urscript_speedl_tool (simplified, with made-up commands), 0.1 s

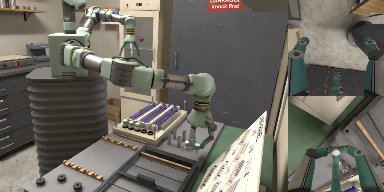R 214 439 765, 0 100 0, -97 0 25, 15, tips 0 -15 146, 13 8 145, -13 8 146. L -97 218 1667, 0 100 0, 19 0 -98, 142, tips 0 82 147, 71 -41 147, -71 -41 147. Base. Camera 1359, 1 30 95, 100 -2 0

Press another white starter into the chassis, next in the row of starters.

right: speedl(in_tool([-0.043, 0.092, -0.210, 0.00, 0.00, 0.00]), a=5)
right: rq_move(255)
right: set_thumb([0.000, 0.000, 0.000])
right: set_index([0.000, 0.000, 0.000])
right: set_middle([0.000, 0.000, 0.000])
left: speedl(in_tool([0.000, 0.000, 0.000, 0.00, 0.00, 0.00]), a=5)
left: rq_move(0)
left: set_thumb([0.000, 0.000, 0.000])
left: set_index([0.000, 0.000, 0.000])
left: set_middle([0.000, 0.000, 0.000])
set_base([0.000, 0.000, 0.00])
